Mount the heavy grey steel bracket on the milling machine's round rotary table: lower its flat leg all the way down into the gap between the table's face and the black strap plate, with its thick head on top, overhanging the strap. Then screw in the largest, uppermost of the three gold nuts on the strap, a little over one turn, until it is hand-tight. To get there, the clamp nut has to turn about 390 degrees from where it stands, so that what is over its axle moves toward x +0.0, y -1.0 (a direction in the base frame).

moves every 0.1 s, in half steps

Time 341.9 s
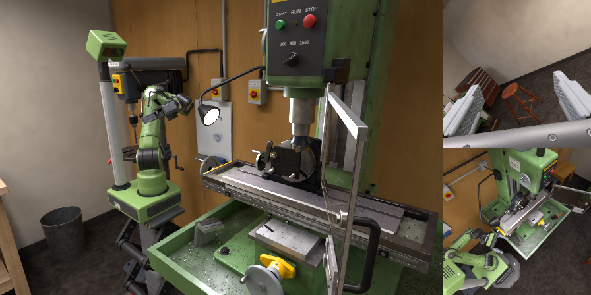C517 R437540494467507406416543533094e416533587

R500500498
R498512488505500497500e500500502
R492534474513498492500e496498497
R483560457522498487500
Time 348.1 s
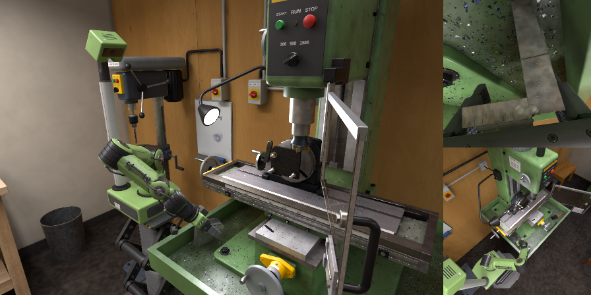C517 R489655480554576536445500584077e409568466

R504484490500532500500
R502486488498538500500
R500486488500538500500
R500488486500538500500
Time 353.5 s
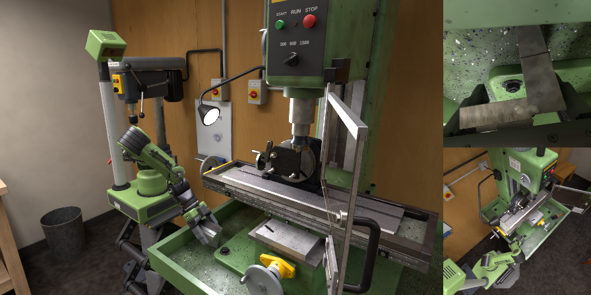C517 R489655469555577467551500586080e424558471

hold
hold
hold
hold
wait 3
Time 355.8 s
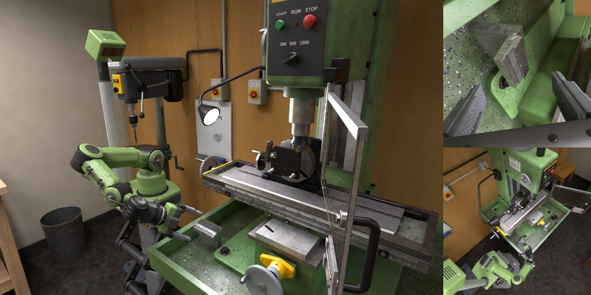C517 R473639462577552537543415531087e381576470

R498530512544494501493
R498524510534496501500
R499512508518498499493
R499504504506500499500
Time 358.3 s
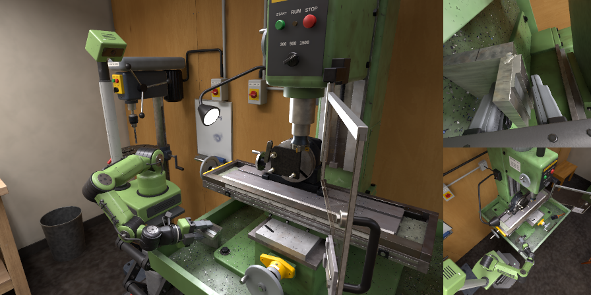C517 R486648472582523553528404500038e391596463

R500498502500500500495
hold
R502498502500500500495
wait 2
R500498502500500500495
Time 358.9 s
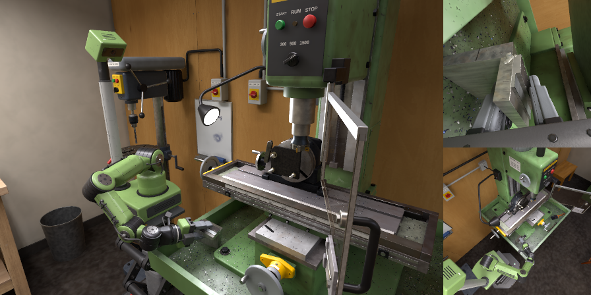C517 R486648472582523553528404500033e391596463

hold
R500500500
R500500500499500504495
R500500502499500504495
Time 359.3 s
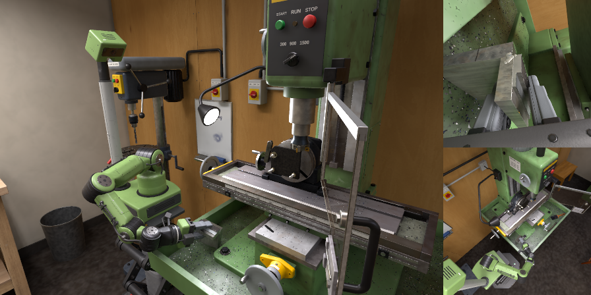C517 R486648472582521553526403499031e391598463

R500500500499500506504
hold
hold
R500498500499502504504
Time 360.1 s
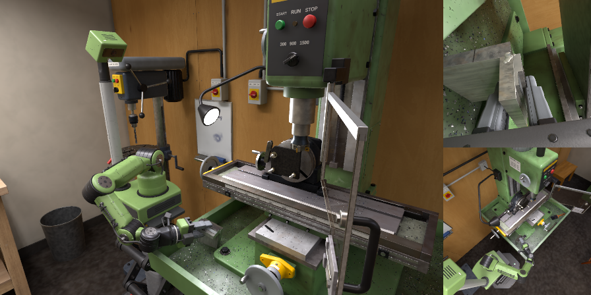C517 R486646472585517551521402497025e390598463

R496480499502506498504e494486501
R498476500503504494500e496492501
R496474499503504492500e497492504
R498470502504504490500e496496499
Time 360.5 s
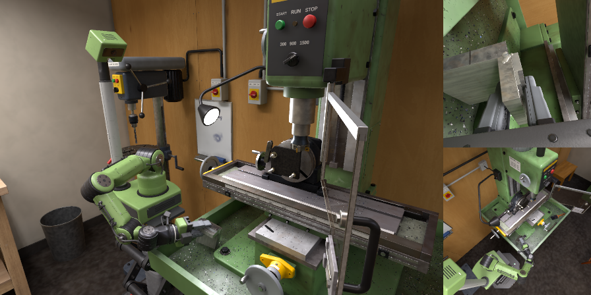C517 R486645471587516547520402495024e390596463

R499470506506504487500e496506501
R499464504506504487500
R498464502506504487500
R497456504503506484500
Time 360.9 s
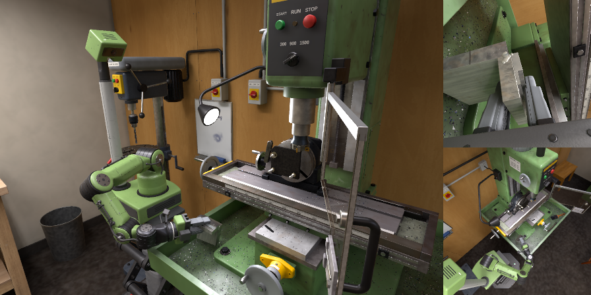C517 R485640470589510545514401493024e388596464

R495452505501506484500
R495440505499506482500
R495440505499506482500
R495438505497506481500
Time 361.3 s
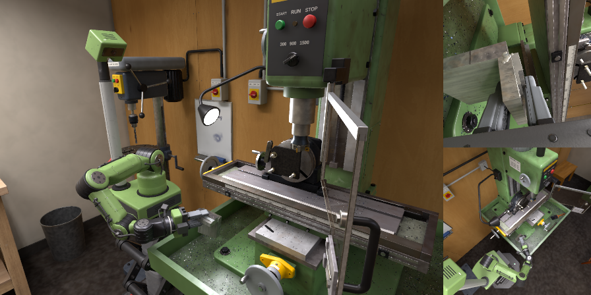C517 R485632471591502541505400494024e384594465

R495440505497508483500e487482506
R495442505497506483500
R495448505499506484500
R497462504
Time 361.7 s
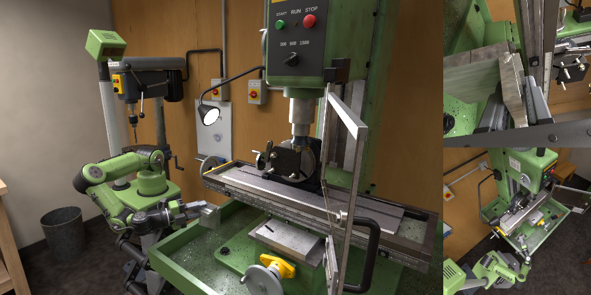C517 R484624471593497537498400498024e382590467

hold
hold
hold
hold
R499486504503500492500
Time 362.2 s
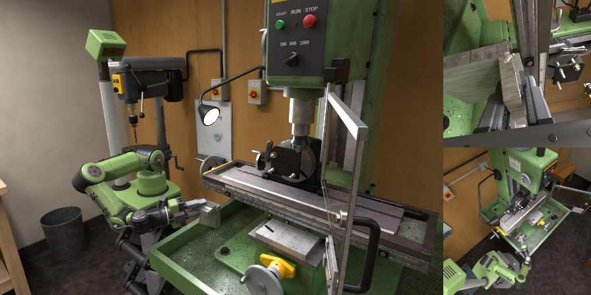C517 R484622471593496536496400499024e381590467

R499474504
R502450502
R504420503501502492500
R504394501
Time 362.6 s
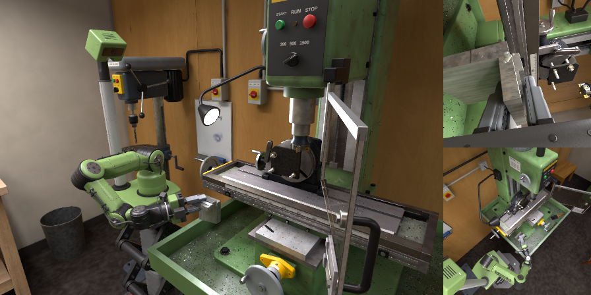C517 R484617471593495536495400498024e380586468

R504380501
R506374499504500490500e500430522
R510374500504502490500e507434521
R518374499e511438522
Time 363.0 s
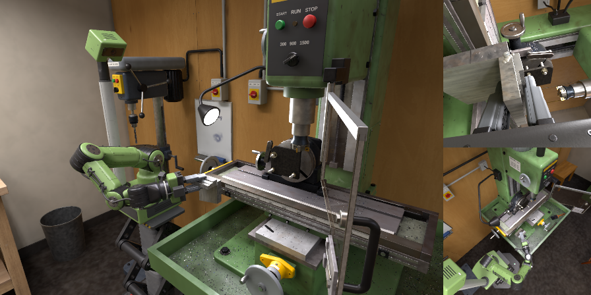C517 R485593470593494535494400498024e381571472

R529376499502502490500e516450517
R539382498e525458510
R549386496e534466503
R558392493e543472499
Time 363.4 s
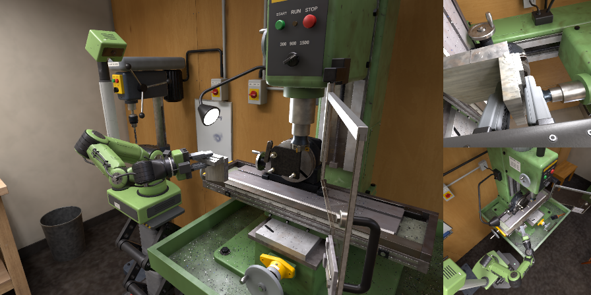C517 R493571468594493534493400498024e386560475

R564394494503500492500e551476496
R566398494e556480493
R570400495e562484492
R574404494e566490490
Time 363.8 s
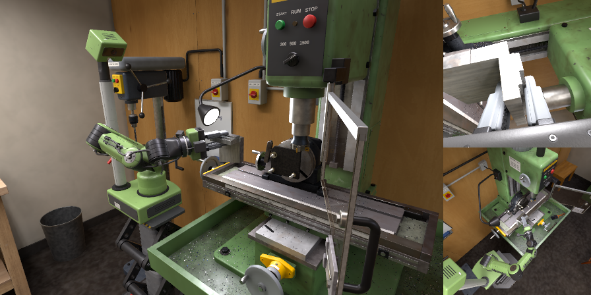C517 R507553466593492535493400497024e398555474

R580410497503502492500
R585416498504502490500
R591424500504504490500
R595430501
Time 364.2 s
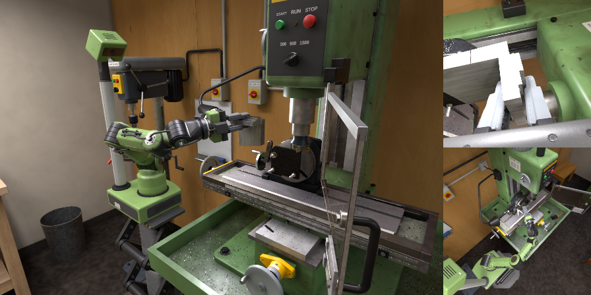C517 R522540465593491534491400497024e414554473

R593436503503504492500
R585448503505504493500
R573464502
R557482501503502494500
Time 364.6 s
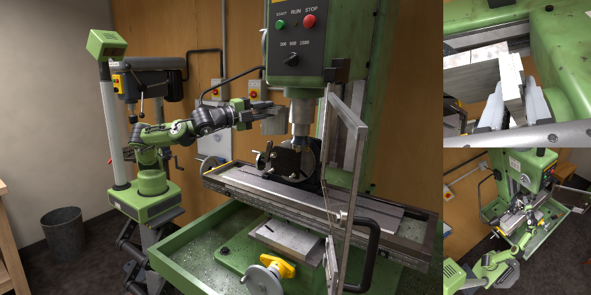C517 R543531466594490532491401496024e433556474

R540502500
R520516499503502496500
R505514497505502497500
R496502499
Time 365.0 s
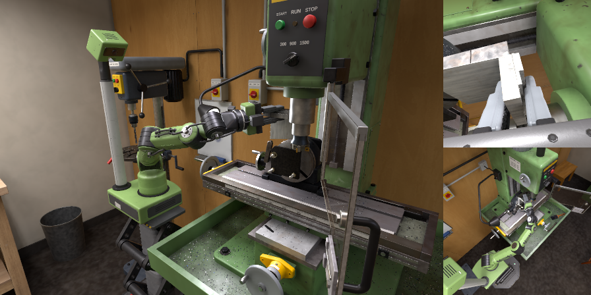C517 R549535465595491531492400495024e438559474

hold
hold
hold
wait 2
R493484505
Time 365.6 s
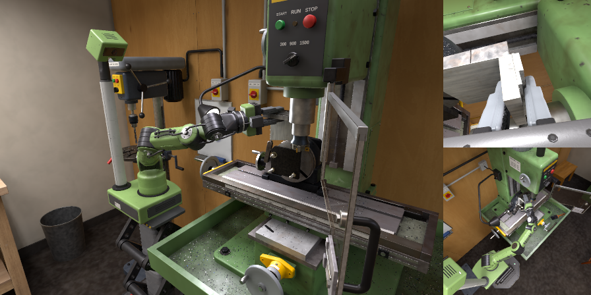C517 R549535465595491531492400495024e438559474

R491482505
hold
hold
hold
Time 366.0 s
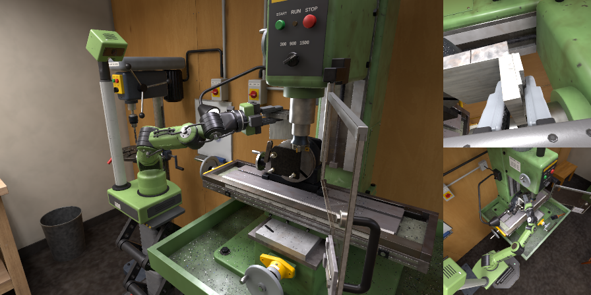C517 R548535465595491531492400495024e437558474

R500498500505500497500
R503508496508500501500
R505514495508498503500
R505510495508500501500
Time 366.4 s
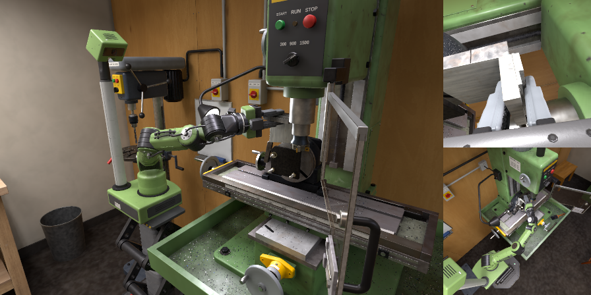C517 R549538464595493531495400493024e438560474

R506502501506500499500
R505492507
R502486512
R502488512
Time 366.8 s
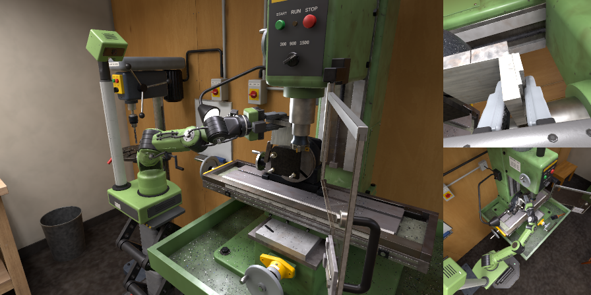C517 R551540464595495531497400492024e440560474

R501494508
R499498506
R499502504
R497500504503500492500
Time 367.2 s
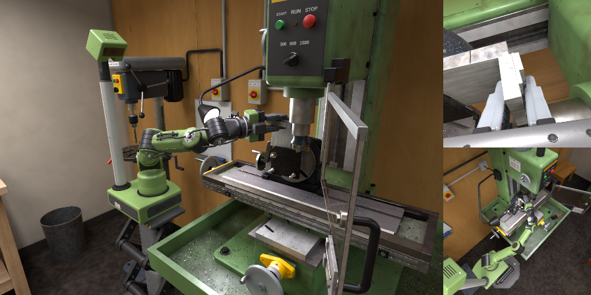C517 R552542465595495531497400492024e439560473

R497496504
hold
hold
hold
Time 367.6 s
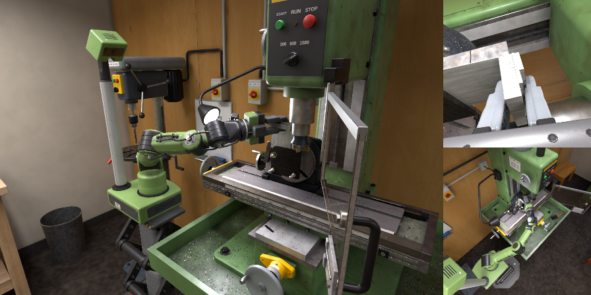C517 R552543464595494531497400492024e439561473

R495486505496500487500
R493488505487500478500
R493490503484500473500
R493490503484500473500
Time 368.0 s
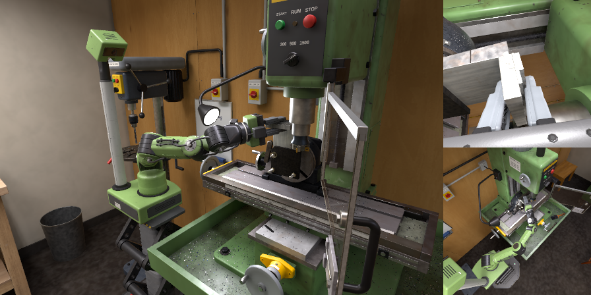C517 R551544465594487532486401502024e439563472

R495488503486500473500
R495490505486500473500
R495498503484500473500
R497506504486500475500e521534497
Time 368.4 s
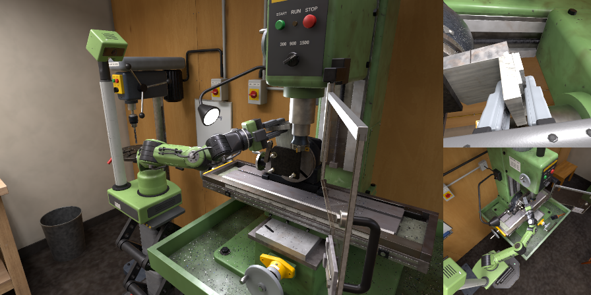C517 R551545465592478534473405513024e440568470

R500516502491500480500
R500520502496500485500
R498524502498498489500
R497520504
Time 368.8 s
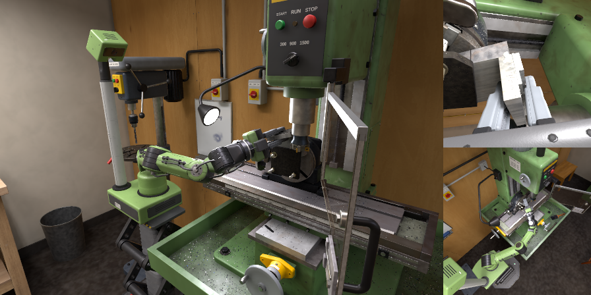C517 R552552464590474535467407518024e442574468

R497506504
R497492506
hold
hold
hold
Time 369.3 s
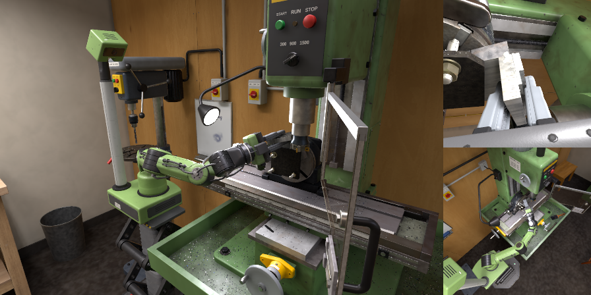C517 R552554464590475536467408518024e443576468

R493490505501500492500
R491494505
R489496502501500492500
R488490498
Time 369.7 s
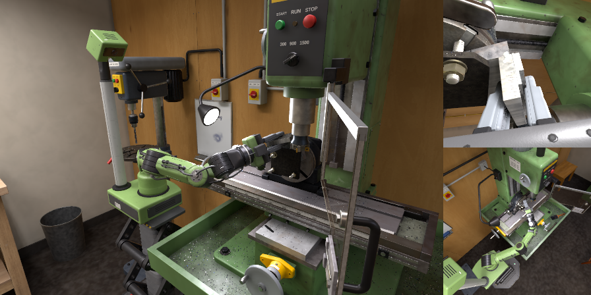C517 R551556464590474536466408518024e442576467

R487490492
R486490488503500496500
R488494486506502501500
R490500486509502506500
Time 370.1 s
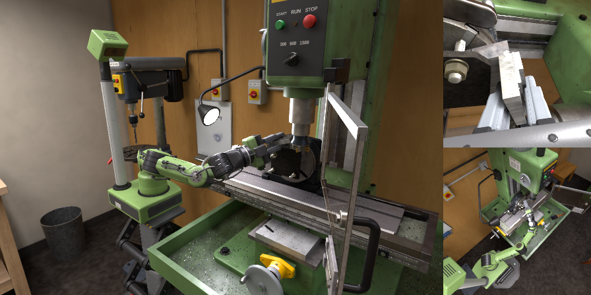C517 R551556463590475535468407516024e442577467

R494502485513502508500
R496504487515500510500
R496504487515500510500
R495504491513500510500
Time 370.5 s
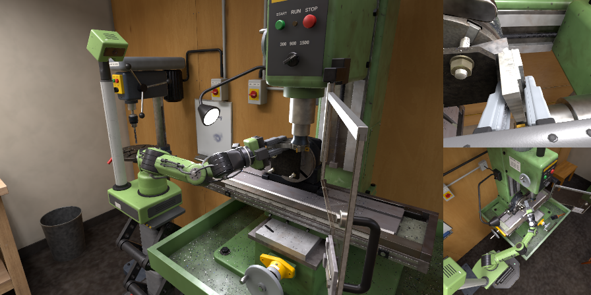C517 R552559461592480533477403508023e441575467

R493506493513500510500
R495510493515500510500
R495512493513498508500
R497518493513498510500
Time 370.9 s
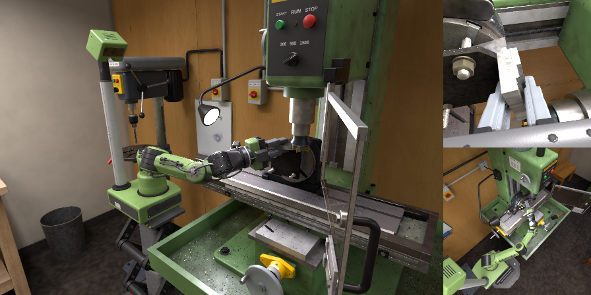C517 R553560460593484532482402502023e441575467

R499524492512498512500
R499530492512500514500
R501532492510500512500
hold
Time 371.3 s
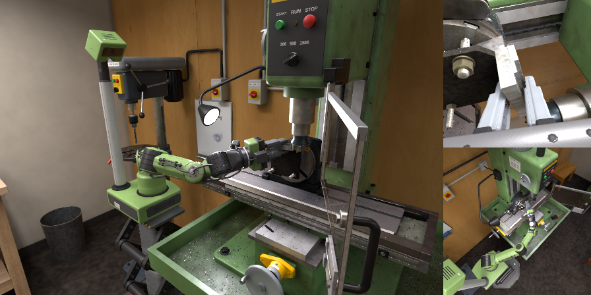C517 R552561459594484531485401496023e441575467

hold
hold
R510528502500500510505
R510528504
